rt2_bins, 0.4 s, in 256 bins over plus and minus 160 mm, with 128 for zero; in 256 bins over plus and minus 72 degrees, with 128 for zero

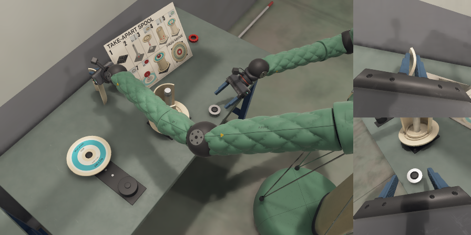R 611 43 85, 41 69 -60, 86 -52 0, 78. L 1167 266 148, 84 -9 -53, -10 -99 0, 14. Camera 326 867 1258, 29 -45 -84, -84 -54 -1

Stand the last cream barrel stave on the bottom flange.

0 128 128 128 128 128 128 75 127 129 143 128 128 128 255
